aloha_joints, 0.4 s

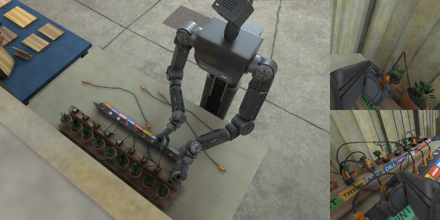R joints 5 10 -41 93 -50 -51 141, 529 -49 58, 72 49 -49, 57 -82 2, 2, tips 16 28 90, 15 48 92, 6 38 52, -8 36 47, -18 36 42. L joints 23 11 -35 80 -34 -42 135, 656 95 117, 74 -51 -43, -57 -82 -1, 1, tips 16 -30 90, 15 -49 91, 6 -38 53, -8 -37 47, -19 -35 43. Torso joints 825. Base. Camera 908 244 1314, -41 -29 -87, -58 81 0
[0.399, 0.192, -0.612, 1.393, -0.599, -0.741, 2.358, 0.02, 0.016, -0.030, 0.090, 0.015, -0.049, 0.091, 0.006, -0.038, 0.053, -0.008, -0.037, 0.047, -0.019, -0.035, 0.043, 0.087, 0.180, -0.719, 1.623, -0.865, -0.897, 2.460, 0.02, 0.016, 0.028, 0.090, 0.015, 0.048, 0.092, 0.006, 0.038, 0.052, -0.008, 0.036, 0.047, -0.018, 0.036, 0.042, 0.825, 0.000, 0.000, 0.000]

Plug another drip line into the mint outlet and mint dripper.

[0.399, 0.188, -0.612, 1.386, -0.600, -0.740, 2.361, 0.00, 0.018, -0.051, 0.076, 0.020, -0.029, 0.075, 0.006, -0.038, 0.053, -0.008, -0.036, 0.046, -0.019, -0.035, 0.043, 0.090, 0.174, -0.719, 1.598, -0.874, -0.887, 2.473, 0.00, 0.018, 0.051, 0.076, 0.020, 0.028, 0.076, 0.006, 0.038, 0.052, -0.008, 0.036, 0.046, -0.018, 0.035, 0.043, 0.824, 0.000, 0.000, 0.000]
